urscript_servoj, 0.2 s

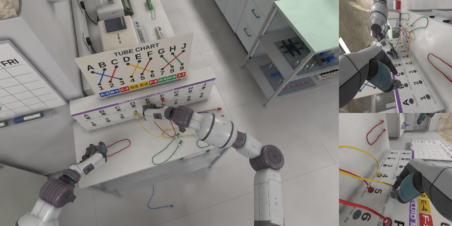R joints 117 34 -69 92 69 -42 -50, 945 3 1044, 82 5 -57, -2 100 5, 0, tips 23 45 153, 24 72 155, 9 55 79. L joints 144 75 -95 114 103 -31 -72, 779 291 1112, 86 -3 -51, 0 100 -6, 8, tips 21 -38 153, 23 -78 155, 9 -54 93. Torso joints 304. Base. Camera 427 47 2002, 42 -13 -90, -29 -96 0
servoj([2.0335, 0.5965, -1.2067, 1.5989, 1.2025, -0.7386, -0.8701]) # right
rq_move(255) # right
set_thumb([0.023, 0.045, 0.153]) # right
set_index([0.024, 0.072, 0.155]) # right
set_middle([0.009, 0.055, 0.079]) # right
servoj([2.5055, 1.3119, -1.6625, 1.9983, 1.8055, -0.5482, -1.2501]) # left
rq_move(238) # left
set_thumb([0.021, -0.038, 0.153]) # left
set_index([0.023, -0.078, 0.155]) # left
set_middle([0.009, -0.054, 0.093]) # left
set_torso([0.304])
set_base([0.000, 0.000, 0.0000])

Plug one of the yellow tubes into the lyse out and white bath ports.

servoj([2.0321, 0.5886, -1.2073, 1.5759, 1.2137, -0.7317, -0.8919]) # right
set_thumb([0.025, 0.067, 0.145]) # right
set_index([0.028, 0.051, 0.147]) # right
servoj([2.5036, 1.3096, -1.6631, 1.9947, 1.8077, -0.5473, -1.2531]) # left
set_thumb([0.021, -0.038, 0.154]) # left
set_base([0.000, 0.000, -0.0001])
